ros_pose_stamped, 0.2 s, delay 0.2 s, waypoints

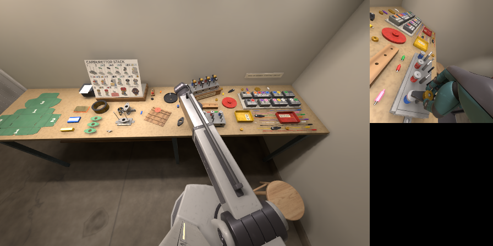R 607 316 975, 1 1 -100, 3 -100 -1, 16, tips 15 30 122, 24 62 123, 6 62 123, -8 28 64, -17 31 56. Base. Camera 22 197 1678, 54 19 -82, 34 -94 0
pose: {position: {x: 0.6070, y: 0.3162, z: 0.9749}, orientation: {x: -1.000, y: -0.017, z: -0.004, w: 0.004}}
gripper: {position: 0.0163}
thumb: {thumb_x: 0.0148, thumb_y: 0.0303, thumb_z: 0.1222}
index: {index_x: 0.0237, index_y: 0.0616, index_z: 0.1227}
middle: {middle_x: 0.0060, middle_y: 0.0617, middle_z: 0.1227}
ring: {ring_x: -0.0082, ring_y: 0.0284, ring_z: 0.0642}
little: {little_x: -0.0170, little_y: 0.0312, little_z: 0.0563}
base: {forward: 0.0000, left: 0.0000, turn_left: 0.000}

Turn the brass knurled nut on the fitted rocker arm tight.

pose: {position: {x: 0.6074, y: 0.3165, z: 0.9749}, orientation: {x: -1.000, y: 0.031, z: 0.000, w: 0.001}}
gripper: {position: 0.0019}
thumb: {thumb_x: 0.0137, thumb_y: 0.0303, thumb_z: 0.1222}
index: {index_x: 0.0237, index_y: 0.0606, index_z: 0.1227}
middle: {middle_x: 0.0060, middle_y: 0.0607, middle_z: 0.1227}
ring: {ring_x: -0.0072, ring_y: 0.0284, ring_z: 0.0642}
little: {little_x: -0.0180, little_y: 0.0312, little_z: 0.0563}
base: {forward: 0.0000, left: -0.0001, turn_left: 0.000}
